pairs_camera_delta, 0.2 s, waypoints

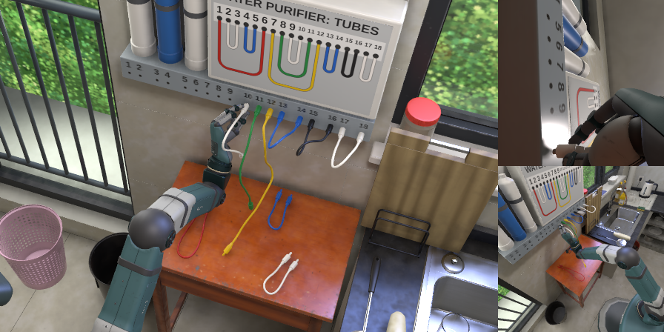R -17 -143 1687, 71 -69 14, -48 -61 -63, 1, tips 15 35 124, 19 58 126, 7 45 62. Base. Camera 1649, 4 -63 -78

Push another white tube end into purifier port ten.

position x=+1 y=+0 z=+2 rotation rx=-0.3 ry=-0.1 rz=+0.1 grip=-1 thumb thumb_x=+3 thumb_y=+22 thumb_z=-9 index index_x=+0 index_y=-24 index_z=-11 middle middle_x=+0 middle_y=+0 middle_z=+0 | base forward=+0 left=+0 turn_left=+0.0
